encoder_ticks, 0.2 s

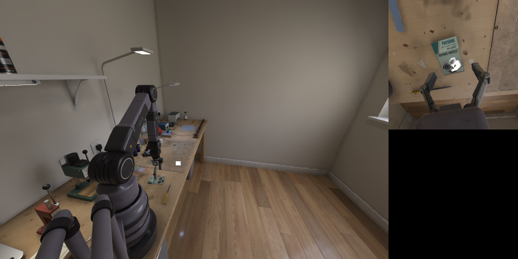R joints -51 53 131 1 -4 88, 197 246 53, 0 0 -100, 60 80 0, 76. Camera 31 -422 605, 51 78 -37, 84 -55 0
1464,2647,3538,2057,2008,3046,76

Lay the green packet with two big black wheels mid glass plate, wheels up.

1473,2657,3541,2053,1995,3041,76
